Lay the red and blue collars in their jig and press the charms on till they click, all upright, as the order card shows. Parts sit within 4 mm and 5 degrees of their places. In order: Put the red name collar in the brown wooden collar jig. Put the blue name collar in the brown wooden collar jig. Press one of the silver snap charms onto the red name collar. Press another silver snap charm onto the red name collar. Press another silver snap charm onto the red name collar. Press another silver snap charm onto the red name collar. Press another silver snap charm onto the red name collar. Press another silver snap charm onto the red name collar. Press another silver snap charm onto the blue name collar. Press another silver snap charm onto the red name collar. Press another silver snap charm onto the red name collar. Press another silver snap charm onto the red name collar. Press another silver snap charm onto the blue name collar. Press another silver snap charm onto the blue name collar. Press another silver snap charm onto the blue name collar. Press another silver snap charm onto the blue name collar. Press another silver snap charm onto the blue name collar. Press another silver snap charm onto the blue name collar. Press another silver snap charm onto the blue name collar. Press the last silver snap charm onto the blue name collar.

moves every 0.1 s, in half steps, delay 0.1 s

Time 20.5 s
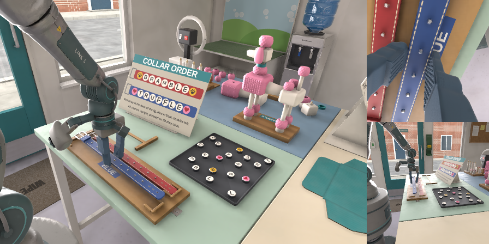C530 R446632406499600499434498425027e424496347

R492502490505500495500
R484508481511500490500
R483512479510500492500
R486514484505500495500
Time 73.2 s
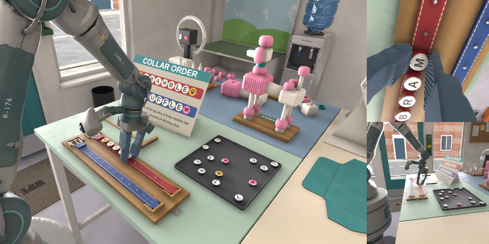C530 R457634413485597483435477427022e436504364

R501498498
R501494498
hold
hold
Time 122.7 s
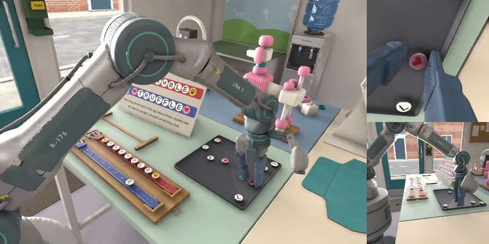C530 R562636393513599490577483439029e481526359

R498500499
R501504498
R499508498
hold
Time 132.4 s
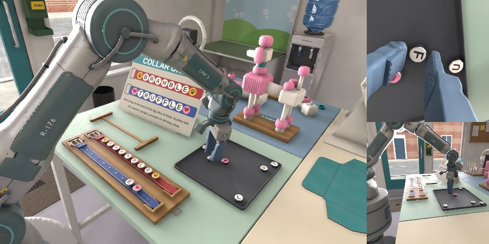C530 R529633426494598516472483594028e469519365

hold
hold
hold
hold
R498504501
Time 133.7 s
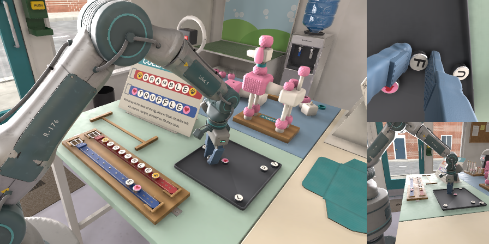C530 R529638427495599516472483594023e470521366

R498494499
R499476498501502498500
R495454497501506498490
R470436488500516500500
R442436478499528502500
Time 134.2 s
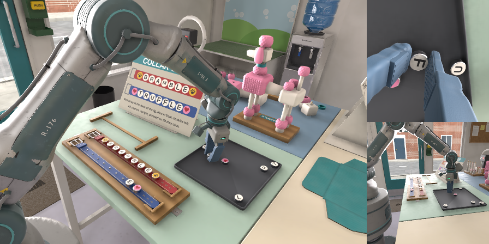C530 R528632426496599516475483595023e466516363

R408456465500536500500
R385482457500540500500
R374498454500544500500
R372500454499546502500
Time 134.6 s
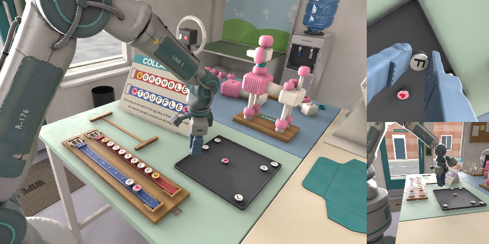C530 R508625419501598518502482598022e448504354

R372498452499546502500
R374498452499546502500
R374498452499546502500
R374500452499544504500
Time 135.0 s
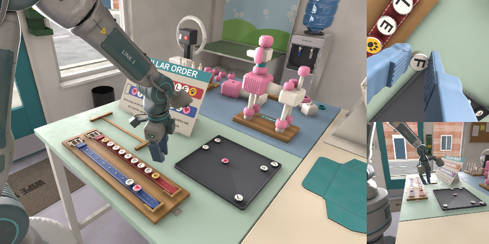C530 R482625409507598517535482592022e431496342

R378500453499542504500
R391504459499538502500
R425518472499528502500
R462530486499518502500
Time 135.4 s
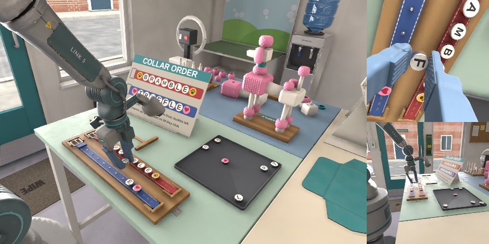C530 R458626400512598514560482578022e420493332

R488524497497510503500
hold
hold
R499498498
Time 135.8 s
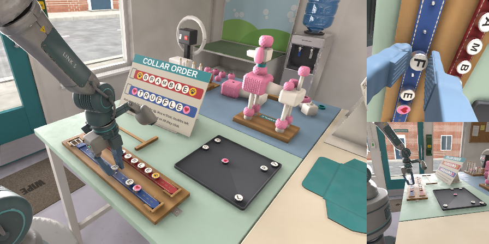C530 R455630399511599512565484574022e421494335

R501500498502500499500
R502508501503500497500
R504514501503500495500
R504516501
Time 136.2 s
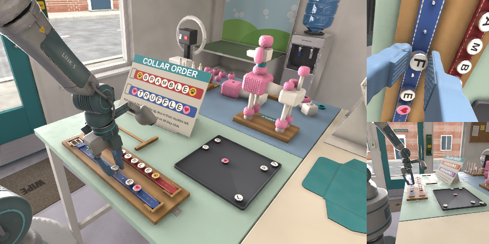C530 R456631399513598514565481574022e422494337

R500514500
R499514498
R498516499
hold
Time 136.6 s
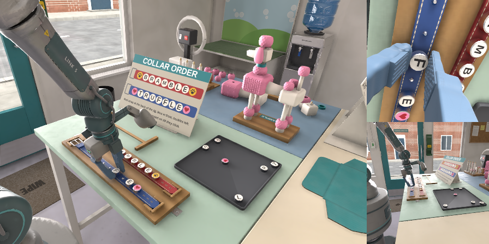C530 R456634399514598514565480574022e423494338

R500514500
R500508500
R500502500
R500498500
R500494500
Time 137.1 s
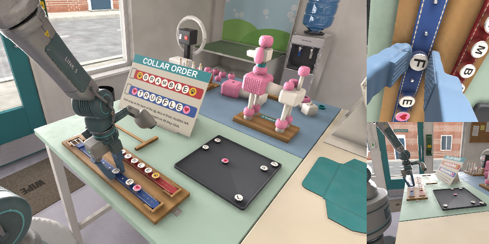C530 R456634399514598514565481574022e422494338

hold
R500494500
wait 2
R500498500
R500500500500500500510
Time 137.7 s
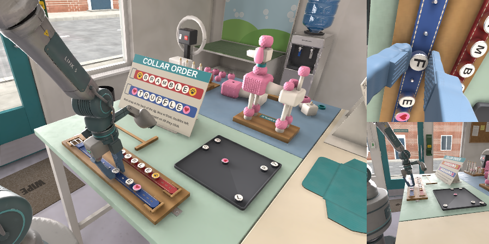C530 R456633399514598514565481574022e422494338

R500500500500500500506
hold
hold
R499494498
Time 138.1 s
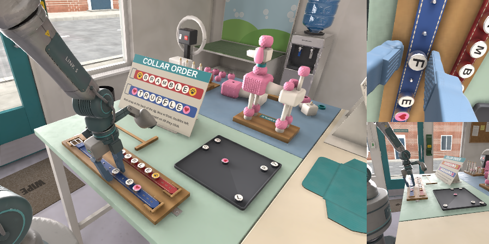C530 R456634400514598514565481574029e422494338

R501476498500502500500
R508456500501506502500
R545456504501516502500
R585468506500526500500
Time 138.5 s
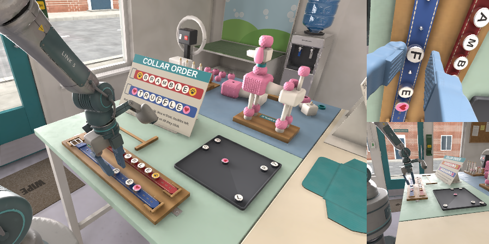C530 R459627400513598514569481570029e421494334

R615484510500532500500
R628494509500536500500
R634498509498540499500
R634498511499544498500
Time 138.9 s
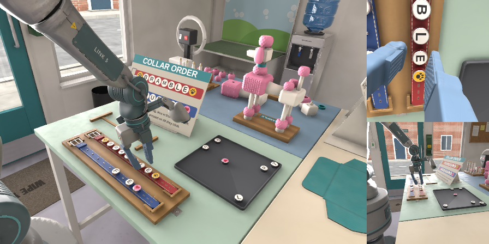C530 R485625402515598510585483550029e431496342

R634498511499546498500
R634498509499546498500
R634498509499546498500
R632498510501548498500
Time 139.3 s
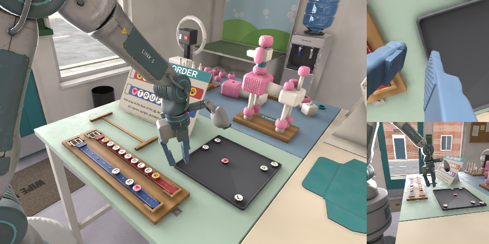C530 R513625405516599503597483520029e447502352

R632498510501548498500
R634498511499548498500
R634498511499546498500
R633498512499546496500
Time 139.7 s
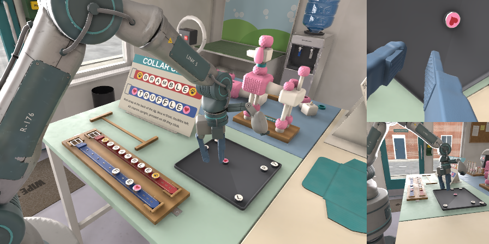C530 R541625407516599497598484486029e464513359

R631498512501544496500
R629500511501542498500
R624508508501538498500
R610520508501534498500
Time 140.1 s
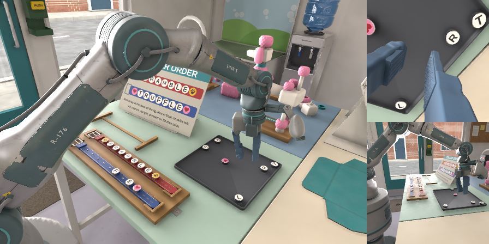C530 R568626410514599493589484458029e482532365

R567534505501528498500
R524544504499520498500
R499528502499512496500
R496510501
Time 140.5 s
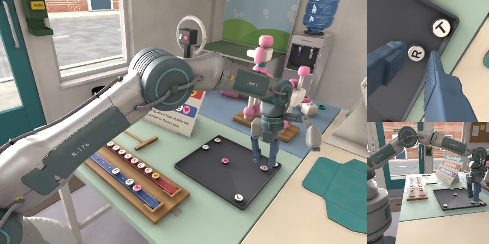C530 R577634410513599490581483444029e490543368

hold
hold
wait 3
R496496501
hold
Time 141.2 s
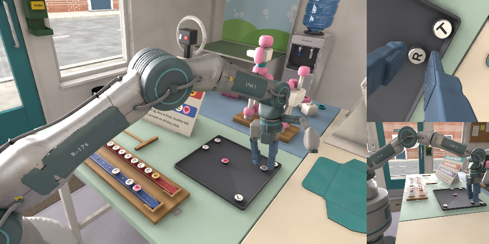C530 R577634410514598490581483444029e490543368

hold
hold
R499504498500510500500
R499512496500518500500
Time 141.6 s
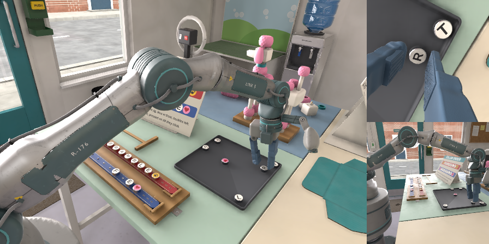C530 R577634410514598490580483442029e490543369

R499520496500514500500
R497520497
R496512499
R496504499500500500487
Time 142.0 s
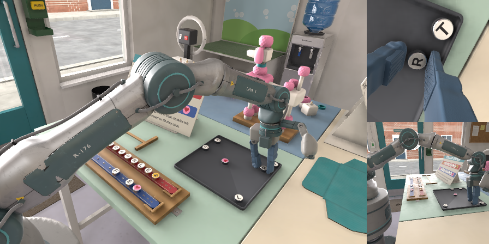C530 R577638410513598489576483437029e491545369

R498498499
hold
hold
hold
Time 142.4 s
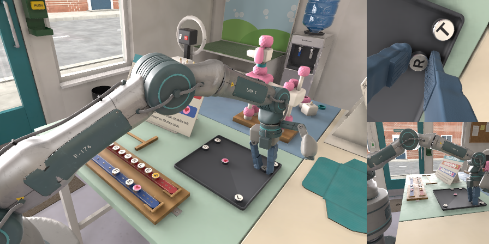C530 R578638410513598489576483437023e491546369

hold
R496494499
R496484499500500500490
R496470499500496500500
R496450499500482500500
R490440499500464500500
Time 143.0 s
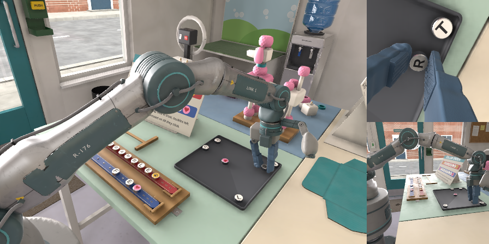C530 R577634410513599489578483439022e490543368

R461446500500450500500
R432462501500442500500
R411478501501436498500
R404492502500432500500
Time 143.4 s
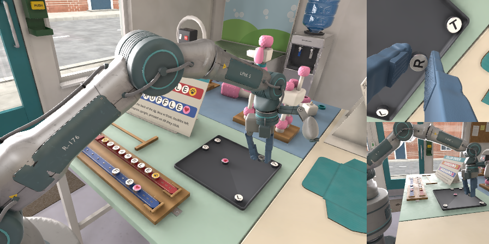C530 R568625410517598495595482472022e479527364

R403498499499428502500
R403498499499424502500
R403496499501422502500
R403496499501418502500
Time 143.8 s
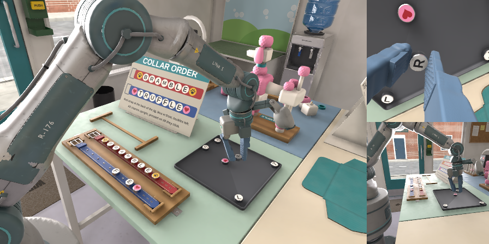C530 R548625410517598504595482525022e466514358

R403498499499416502500
R402498501500412500500
R404498502499410502500
R405498500499410502500
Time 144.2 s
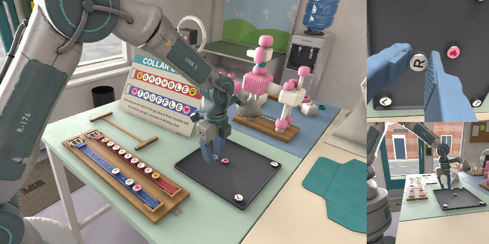C530 R528625410512598513562482577022e456507353

R405498500499408502500
R405498500501406502500
R405498500499406504500
R405498500499408504500
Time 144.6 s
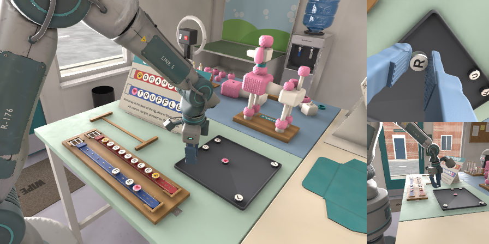C530 R508625410501598517500483599022e448502350

R404496502499408502500
R404498502499408502500
R406498502499408502500
R404498502499408502500
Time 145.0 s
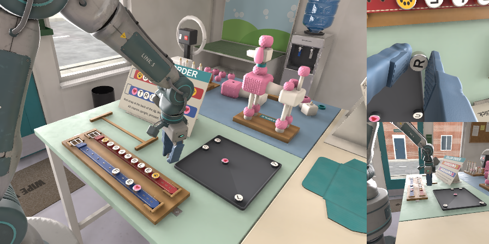C530 R488625410491599513438484577022e441500349

R404496502499410502500
R405496500499414502500
R407498500498416501500
R404498502498418501500
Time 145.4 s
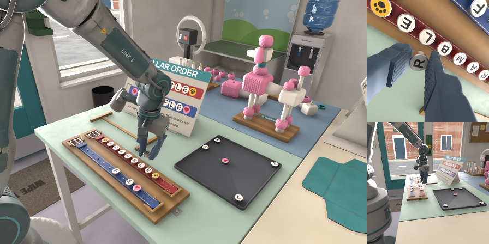C530 R469625410485599505404484524022e434498349

R404498502499422502500
R404498502499426504500
R404496502499428502500
R408498503499432502500
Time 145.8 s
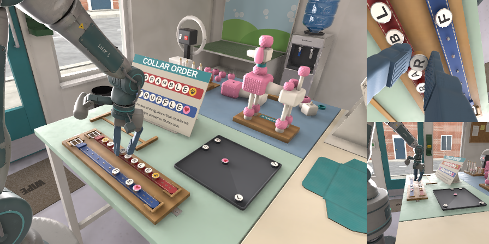C530 R449625411484599495406483469022e427497350

R419504501499438502500
R435512502499444502500
R462520502499458502500
R485524500499474502500
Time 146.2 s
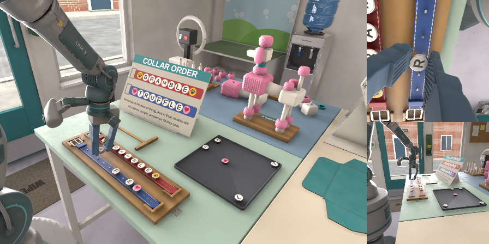C530 R433627411488599489429483432022e423498352

R500516500500488500500
hold
R501496498500500500500
hold
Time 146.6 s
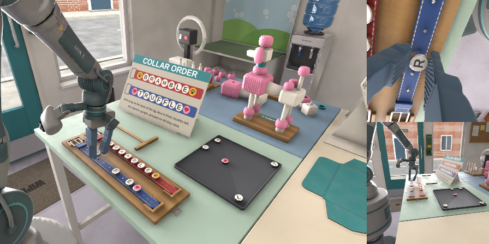C530 R433630411489599487435483426022e423498355

R501498498
hold
hold
R501498496
hold
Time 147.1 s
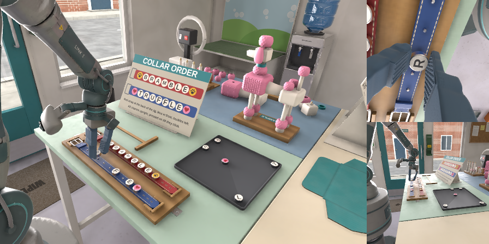C530 R433630411488598487435483426022e423498355

R501498496
hold
hold
R499508496498500501500
R500516494495500503500
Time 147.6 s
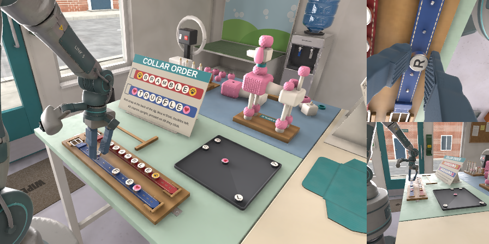C530 R433630411488598487435482426022e424499355

R499518496495500503500
R499514498
R499514498
R501516498
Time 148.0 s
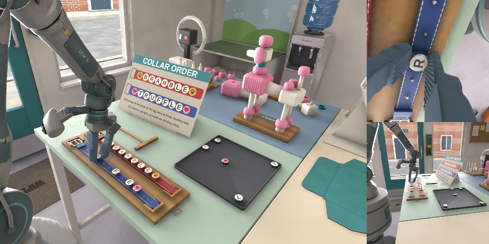C530 R433633411487598484435480427022e425500359

R501518498
hold
R499510498
R499502498
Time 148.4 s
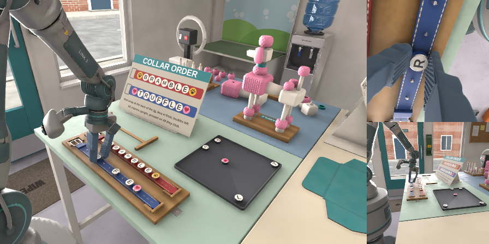C530 R433634411487598485435480427022e425500359

R499498498
R499494498
hold
hold
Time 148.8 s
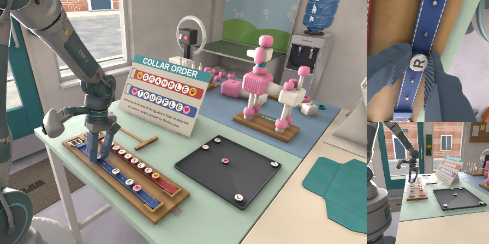C530 R433633411487598484435479427022e425500358

hold
R501496498
hold
R501500498
R501502498501500498510
R501500498501500498506
hold
